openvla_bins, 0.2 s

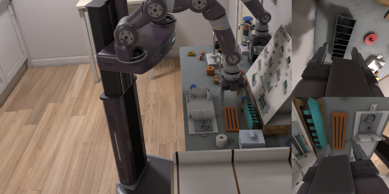R 371 16 1509, 10 82 56, -99 14 -3, 71. L 619 -226 1881, 9 83 55, -99 12 -3, 78. Base. Camera 993, -11 -83 -55

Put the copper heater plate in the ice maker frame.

135 147 140 131 148 142 193 130 134 133 129 130 130 212 128 128 128
